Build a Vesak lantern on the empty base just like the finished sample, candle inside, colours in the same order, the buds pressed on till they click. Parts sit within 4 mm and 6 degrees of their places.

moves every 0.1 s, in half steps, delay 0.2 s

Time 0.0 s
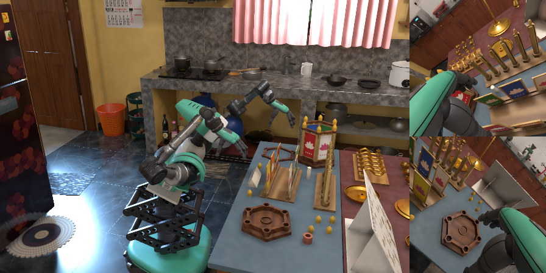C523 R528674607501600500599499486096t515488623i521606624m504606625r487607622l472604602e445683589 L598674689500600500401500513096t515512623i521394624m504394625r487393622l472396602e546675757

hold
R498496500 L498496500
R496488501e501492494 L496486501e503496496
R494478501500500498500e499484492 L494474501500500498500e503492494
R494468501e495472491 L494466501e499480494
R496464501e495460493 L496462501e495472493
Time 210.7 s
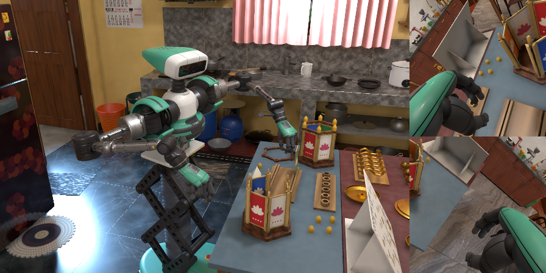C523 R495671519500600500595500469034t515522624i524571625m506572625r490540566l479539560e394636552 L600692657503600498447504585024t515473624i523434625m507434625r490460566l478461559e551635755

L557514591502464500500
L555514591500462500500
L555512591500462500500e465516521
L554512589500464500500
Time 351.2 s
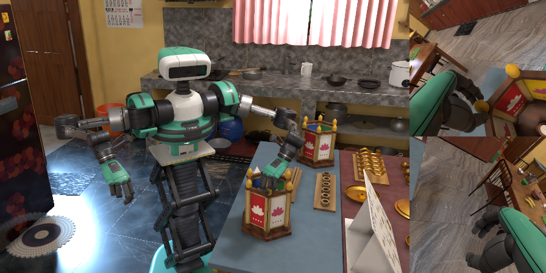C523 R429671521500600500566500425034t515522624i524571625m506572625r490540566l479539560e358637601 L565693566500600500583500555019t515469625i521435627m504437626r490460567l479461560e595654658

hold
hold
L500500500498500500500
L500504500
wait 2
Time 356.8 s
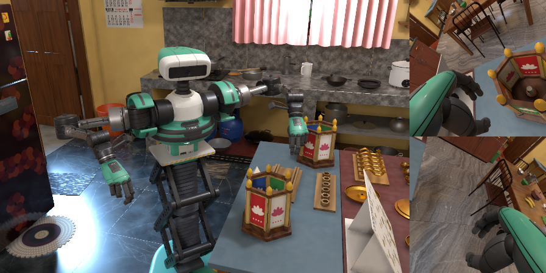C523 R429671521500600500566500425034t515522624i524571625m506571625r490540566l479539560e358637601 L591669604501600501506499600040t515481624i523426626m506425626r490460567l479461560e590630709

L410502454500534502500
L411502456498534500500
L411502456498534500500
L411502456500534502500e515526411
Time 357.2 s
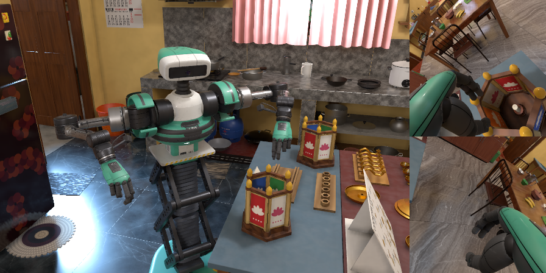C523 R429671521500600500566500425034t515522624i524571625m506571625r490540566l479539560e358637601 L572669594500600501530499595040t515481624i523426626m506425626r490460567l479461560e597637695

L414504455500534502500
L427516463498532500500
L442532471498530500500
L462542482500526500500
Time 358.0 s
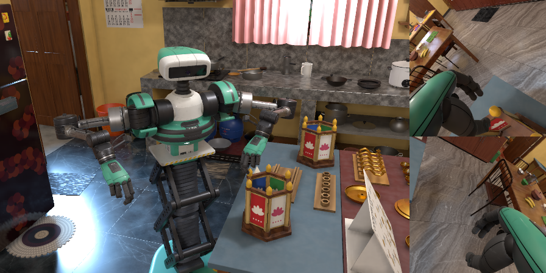C523 R429671521500600500566500425034t515522624i524571625m506571625r490540566l479539560e358637601 L546679581500600501567499574040t515481624i523426626m506425626r490460567l479461560e599647671

L500506500
hold
hold
L500512500
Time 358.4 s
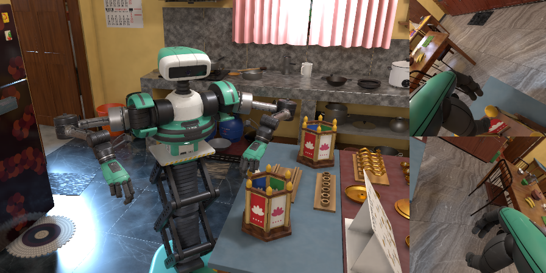C523 R429671521500600500566500425034t515522624i524571625m506572625r490540566l479539560e358637601 L546683580501600500569499572040t515481624i523426626m506425626r490460567l479461560e598648671

L500528500
L500540500
L500542500
L500536500
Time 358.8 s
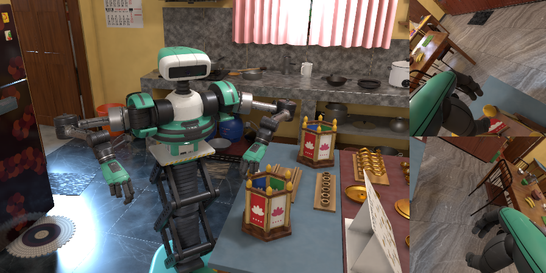C523 R429671521500600500566500425034t515522624i524571625m506571625r490540566l479539560e358637601 L546687580501600500569499572040t515481624i523426626m506425626r490460567l479461560e598649672

L500524500
L500512500
L500504500
hold
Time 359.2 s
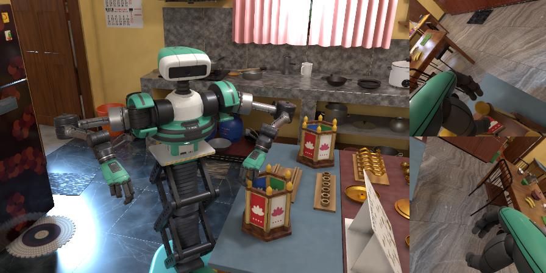C523 R429671521500600500566500425034t515522624i524571625m506571625r490540566l479539560e358637601 L547693580501600500569499572040t515481624i523426626m506425626r490460567l479461560e598651672

hold
Lt500493501i498503501m498503501
hold
Lt501492500m498503501
Lt501491499i500504500m499504500
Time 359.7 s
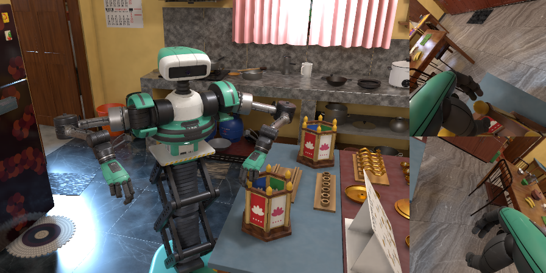C523 R429671521500600500566500425034t515522624i524571625m506572625r490540566l479539560e358637601 L547694580501600500569499572036t515478625i522427626m505427626r490460567l479461560e598651672

Li500504500m500504500
Li500505500m500504500
Lt500498500i500505499m500504499
Lt500498500i500505499m500505499
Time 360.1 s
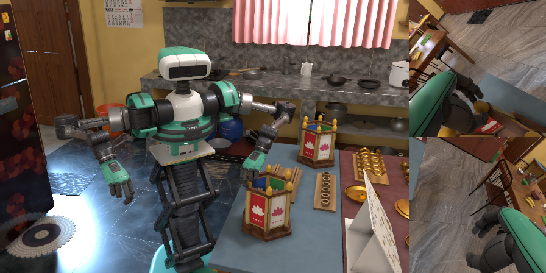C523 R429671521500600500566500425034t515522624i524571625m506571625r490540566l479539560e358637601 L547694580501600500569499572022t516469624i522432627m504432627r490460567l479461560e598651672

Lt500496499i499506498m500505499
Lt500493499
Lt500491498i499505499m501504499
Lt500489498m501505499
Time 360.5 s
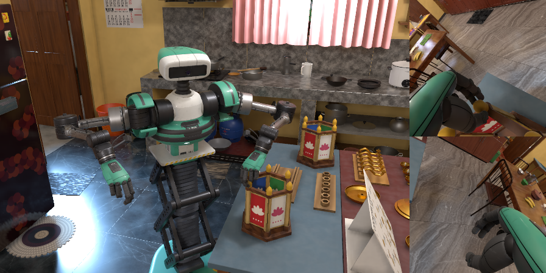C523 R429671521500600500566500425034t515522624i524571625m506571625r490540566l479539560e358637601 L547694580501600500569499572019t516469625i521435626m504436626r490460567l479461560e598651672

hold
L498496500502500502500
L498492500
hold
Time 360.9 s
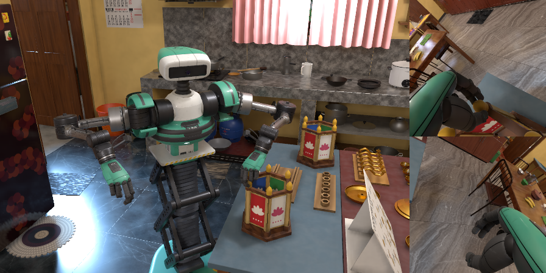C523 R429671521500600500566500425034t515522624i524571625m506572625r490540566l479539560e358637601 L546693580500600500569499572018t516468625i521435626m504436627r490460567l479461560e598651672

hold
hold
L500502502498502498500
L500504502
L500504500
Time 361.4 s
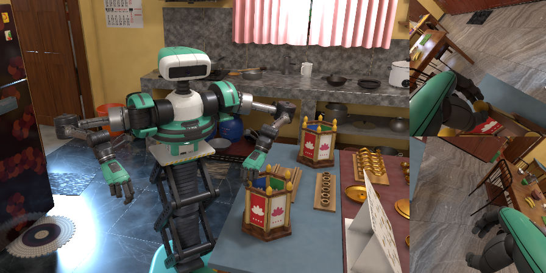C523 R429671521500600500566500425034t515522624i524571625m506571625r490540566l479539560e358637601 L546693580501600500570499572018t516468625i521435626m504436627r490460567l479461560e598651672

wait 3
Lt499500499i500503499m500503499
Lt501500500i500501500m500501500
Lt500501500i500499500m500499500
Li500497500m500497500
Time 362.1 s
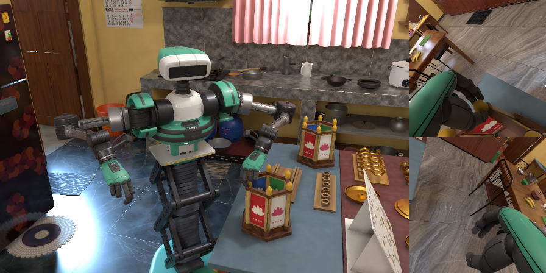C523 R429671521500600500566500425034t515522624i524571625m506571625r490540566l479539560e358637601 L546694580501600500570499571019t516469625i521435626m504436627r490460567l479461560e598651672

Lt500501500i500497500m500497500
Lt500502500i499497500m500497500
Lt500508499i500493499m501493499
Lt499510499i502491499m501492499
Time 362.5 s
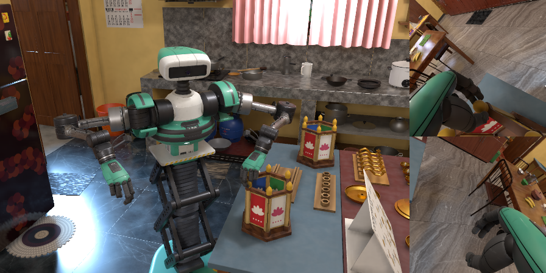C523 R429671521500600500566500425034t515522624i524571625m506571625r490540566l479539560e358637601 L546694580501600500570499571023t516470625i521432626m504433627r490460567l479461560e598651672

Li502495499m502494499
L500498500i502499500
L500484500m501500500
L500464500
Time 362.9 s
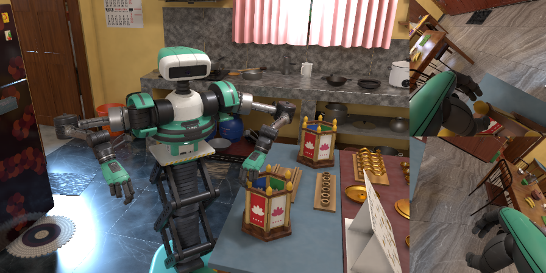C523 R429671521500600500566500425034t515522624i524571625m506571625r490540566l479539560e358637601 L546694580501600500570499571040t515480624i522425625m506425626r490460567l479461560e598651672

L500448500500498500500e505478497
L502438502500494500500
L509430505500484500500
L519428511500476500500
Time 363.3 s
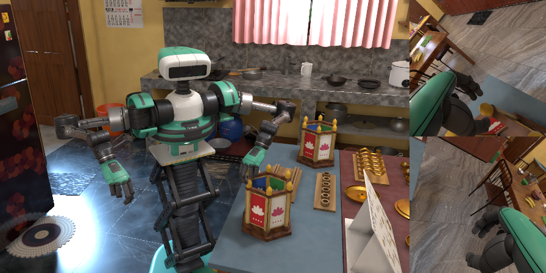C523 R429671521500600500566500425034t515522624i524571625m506571625r490540566l479539560e358637601 L546686580501600500569499572040t515481624i523426625m506426626r490460567l479461560e599647671

L541446522500470500500
L566468534500466500500
L583484541502466500500
L588490545502466500500
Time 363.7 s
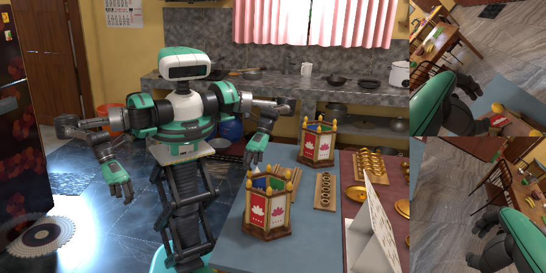C523 R429671521500600500566500425034t515522624i524571625m506571625r490540566l479539560e358637601 L553673584501600500555500584040t515481624i523426625m506426626r490460567l479461560e599642681

L588494545500466500500
L588494545500466500500
L589494544502466500500
L591494544502466500500
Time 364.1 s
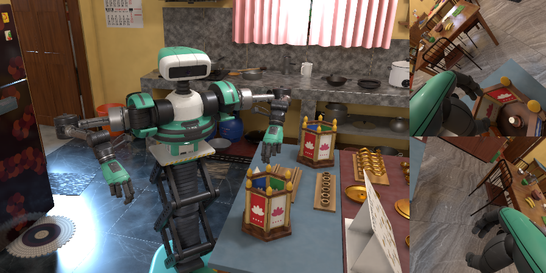C523 R429671521500600500566500425034t515522624i524571625m506571625r490540566l479539560e358637601 L571671594501600500532500595040t515481624i523426625m506426626r490460567l479461560e595635699

L588494545500466500500
L588494545500466500500e470478554
L585494543502466500500e476488541
L579496538502470498500
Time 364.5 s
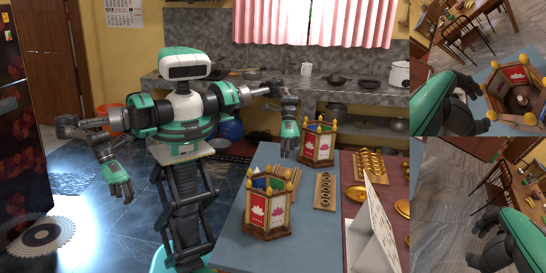C523 R429671521500600500566500425034t515522624i524571625m506571625r490540566l479539560e358637601 L590670604500600500507500600040t515481624i523426625m506426626r490460567l479461560e589629712

L568496532500474498500
L552504528500478500500
L532510517500484500500
L515516508500490498500
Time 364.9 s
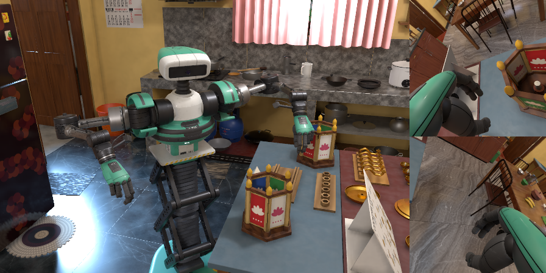C523 R429671521500600500566500425034t515522624i524571625m506571625r490540566l479539560e358637601 L605669612500600500486500599040t515481624i523426625m506426626r490460567l479461560e585627718

L504512503500494498500
L500504500
hold
hold
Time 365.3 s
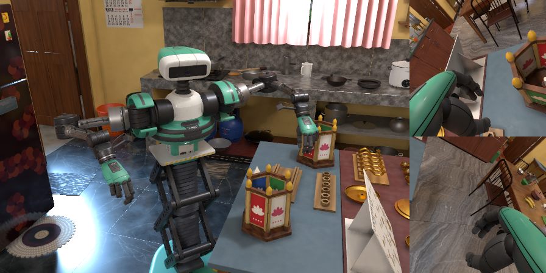C523 R429671521500600500566500425034t515522624i524571625m506571625r490540566l479539560e358637601 L608671614500600500479500598040t515481624i523426625m506426626r490460567l479461560e584626719

hold
hold
hold
hold
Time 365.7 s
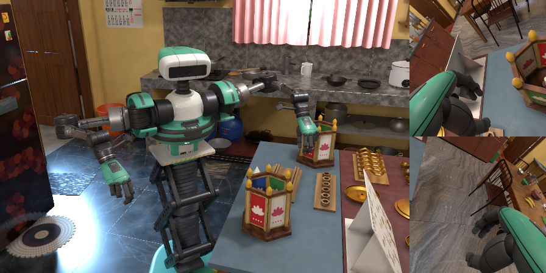C523 R429671521500600500566500425034t515522624i524571625m506571625r490540566l479539560e358637601 L608671614500600501479500598040t515481624i523426625m506426626r490460567l479461560e584626719

hold
hold
hold
hold
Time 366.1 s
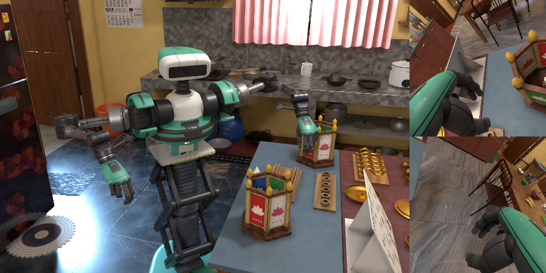C523 R429671521500600500566500425034t515522624i524571625m506571625r490540566l479539560e358637601 L608671614500600501479500598040t515481624i523426625m506426626r490460567l479461560e584626719

done
